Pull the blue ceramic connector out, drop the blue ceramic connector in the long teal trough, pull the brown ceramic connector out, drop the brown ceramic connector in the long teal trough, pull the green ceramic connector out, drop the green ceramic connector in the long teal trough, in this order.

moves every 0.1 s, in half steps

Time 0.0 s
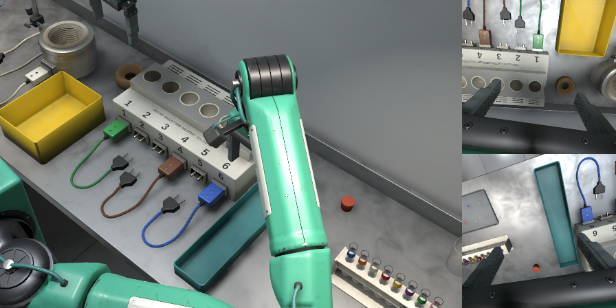C548 R518702412500600501429500571110e528687329 L445694506501600500429500571110e368680539

R497498499500500500460 L497498499
R491508506500500500460 L488498509e490496502
R485522517500498500460e500492506 L476498520e464484506
R477542528500496500462e501482508 L459500538e436470506
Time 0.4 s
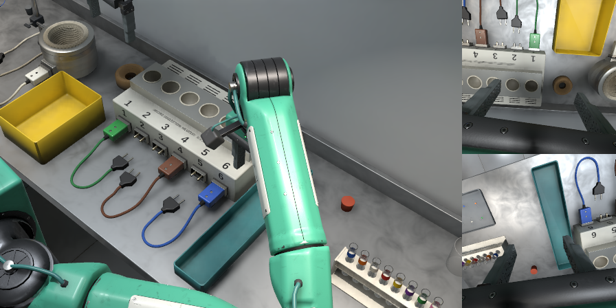C548 R516705414500600501428499570070e528686329 L442694508500600500429500571110e365678539

R469558540500496500500e504488520 L441498553e410458505
R463570547499494498500e509504535 L431498566e397458502
R460576552499494498500 L429498571e397460495
R460578552500494500500 L428498569e403462489
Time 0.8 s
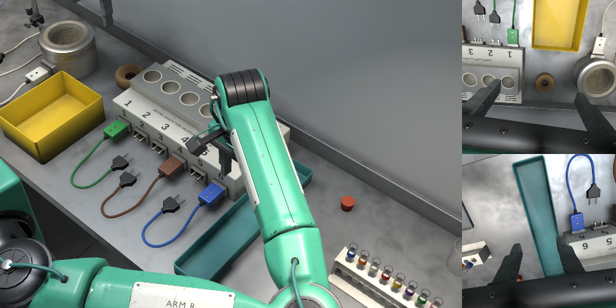C548 R508721425500600499426501567051e530686336 L428694523501600500429500571110e344669540

R461576550501494502500 L429498566e414480489
R461576550502494499500 L431498566e429504494
R460578552502494499500 L433498565e440516496
R462572551 L446498554
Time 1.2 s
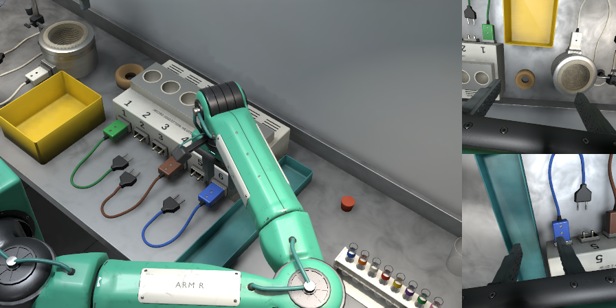C548 R500738436500600500423500564051e532692348 L414694537501600500429501571110e327668538

R464570546 L461498537
R470558540 L478498520
R477542528 L490496506
R487524516 L497496499
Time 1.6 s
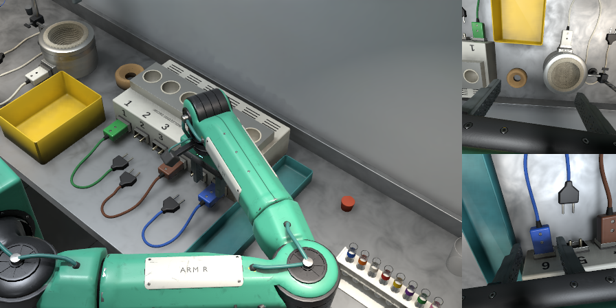C548 R494750444500600500423500564051e532698358 L410694541501600500430500571110e322670537

R495508504
hold
hold
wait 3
R499496496 L500496496
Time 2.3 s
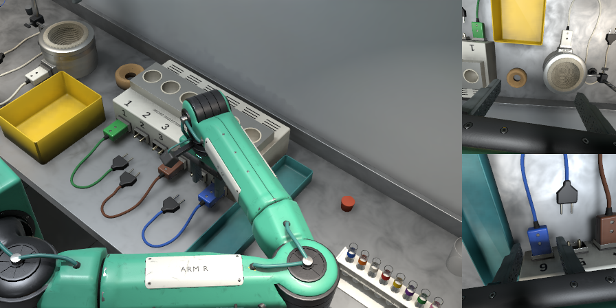C548 R494750445500600500423500564051e532699359 L410694541501600500429500571110e322670537

hold
hold
hold
R499522496
R499544496
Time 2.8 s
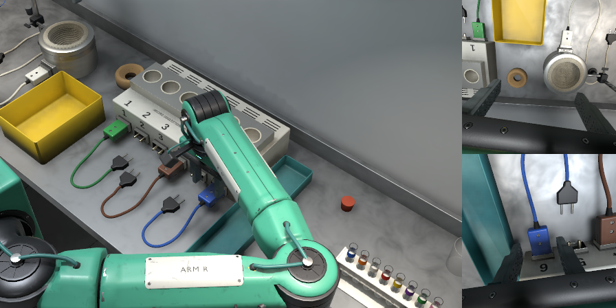C548 R494751444500600500423500564051e532700359 L410694541501600500429500571110e322670537

R499550496
R499542498
R497526499
hold
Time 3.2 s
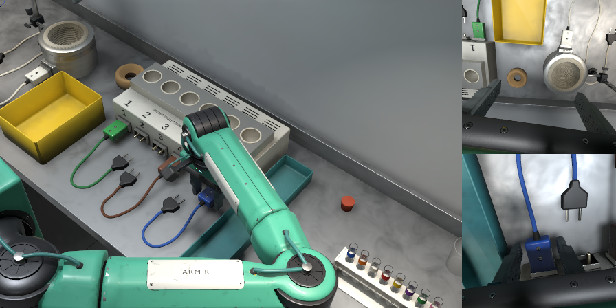C548 R494761444500600500423500564051e532704359 L410694541501600500429500571110e322670537

hold
R499498498500500500460
R499498498500500500460
R499498498500500500460
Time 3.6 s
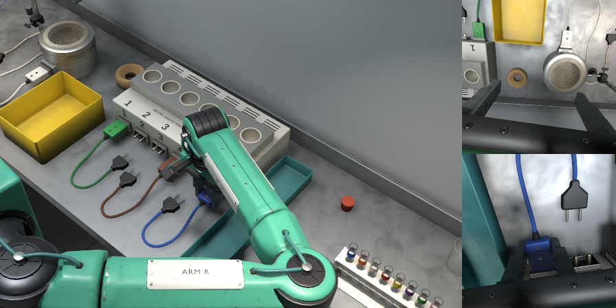C548 R494761444500600500423500564035e532704359 L410694541501600500429500571110e322670537

R499498498500500500490
R499498496500500500490
R490498487500500500490
R479498474
R470498462
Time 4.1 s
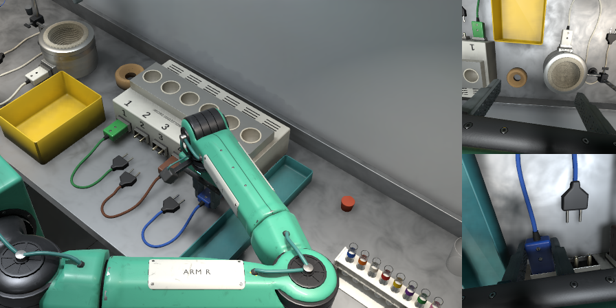C548 R493761444501600501423500564034e532704358 L410694542500600500429500571110e322670537

R467496459e501492487
R480496476e500492496 L496496495
R495498493e499498503
Re499504503
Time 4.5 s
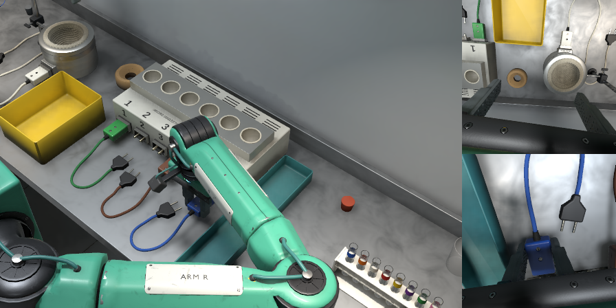C548 R489760438500600500423500564034e532703355 L409694541501600500429500571110e322670537

hold
hold
hold
hold
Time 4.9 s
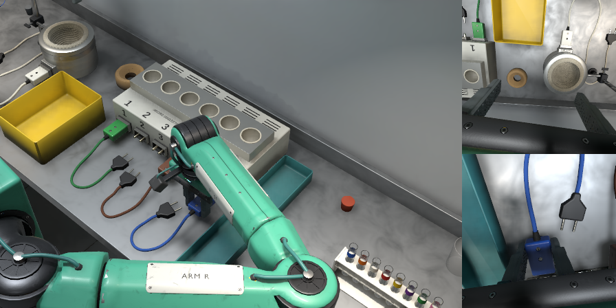C548 R489760438500600500423500564034e532703355 L410694541501600500429500571110e322670537

R501476497
R503448497
R505420496500498500500
R506400493
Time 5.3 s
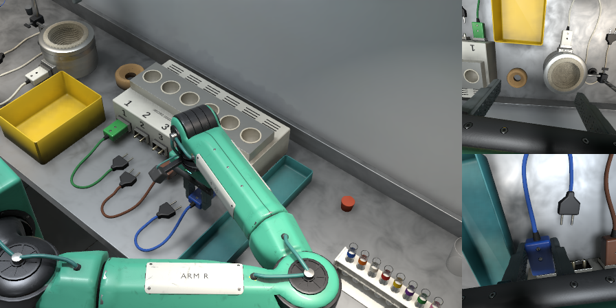C548 R490751438500600500423500563034e532699355 L410694541501600500429500571110e322670537

R508388493
R510386494e498446501
R512386493e497444499
R515388490500498500500e496448495
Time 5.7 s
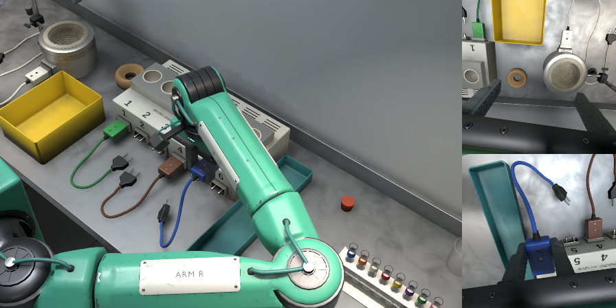C548 R492727437500600500422500563034e532688354 L410694541501600500429500571110e322670537

R524390484e492440486
R536396477e489434472
R555416465e485438452
R573440456e487464441
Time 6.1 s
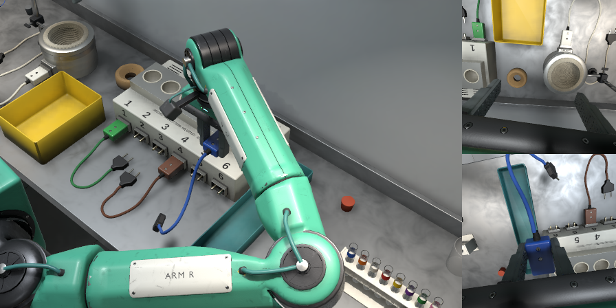C548 R500705432500600500422500562034e530674347 L410694541501600500429500571110e322670537

R587476448e493502438
R589512448e496526441
R571552457e497536449
R545582474e499542460
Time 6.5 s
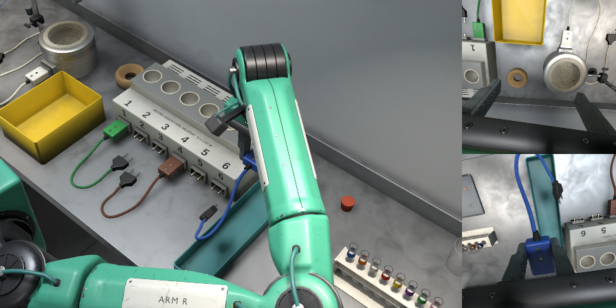C548 R518707422500600500422500562034e528678333 L410694541501600500429500571110e322670537

R512600493e502538482
R485602510
R468600523
R460598529
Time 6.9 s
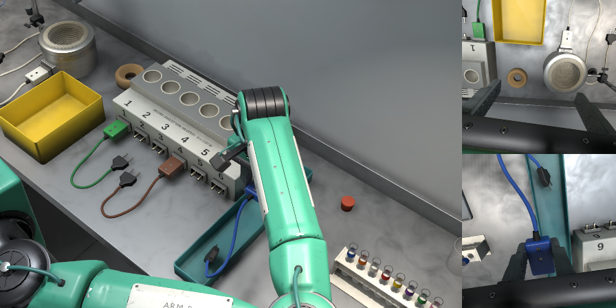C548 R517729424500600500422500562034e529686332 L410694541501600500429500571110e322670537

R463602525
R473600519
R486592508
R496576500
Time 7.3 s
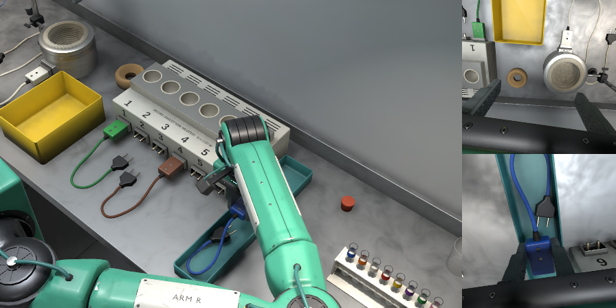C548 R511751428500600500422500562034e531694337 L410694541501600500429500571110e322670537

R499558496
R499544498500500500514
R498524501500500500507
hold
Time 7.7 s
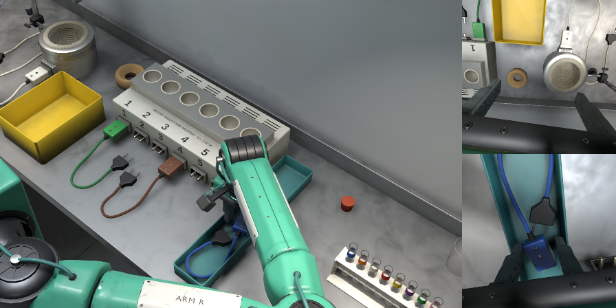C548 R511761428500600500422500562041e531699337 L410694541501600500429500571110e322670537

hold
hold
hold
R499478498
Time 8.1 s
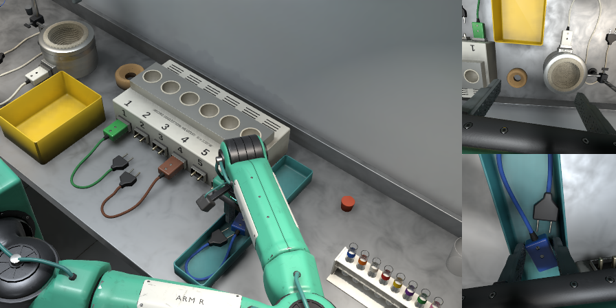C548 R511761428500600500422500562041e531699337 L410694541501600500429500571110e322670537

R497454499
R485432510
R471424524500500500510
R449440544
